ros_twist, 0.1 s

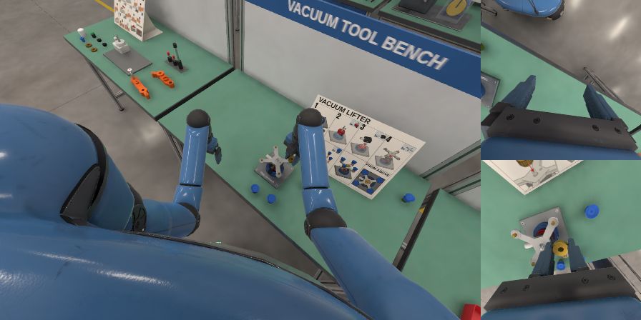R 567 3 152, -4 2 -100, -47 -88 0, 29. L 461 337 120, 0 0 -100, 0 100 0, 94. Base. Camera 93 27 851, 47 20 -86, 39 -92 0

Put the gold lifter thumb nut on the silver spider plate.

right_twist: {linear: {x: 0.021, y: 0.139, z: -0.051}, angular: {x: -0.05, y: -0.11, z: 1.05}}
right_gripper: {position: 0.000}
left_twist: {linear: {x: 0.000, y: 0.000, z: 0.000}, angular: {x: 0.00, y: 0.00, z: 0.00}}
left_gripper: {position: 0.094}
cmd_vel: {linear: {x: 0.000, y: 0.000}, angular: {z: 0.00}}
